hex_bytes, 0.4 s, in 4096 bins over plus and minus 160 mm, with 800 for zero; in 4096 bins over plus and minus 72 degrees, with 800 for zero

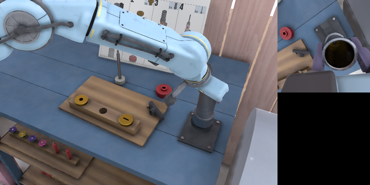R 174 500 532, 36 87 35, 69 0 -72, 48. Camera 1483, -1 69 72, 100 1 0

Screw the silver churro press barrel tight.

88185984E623801B3E783
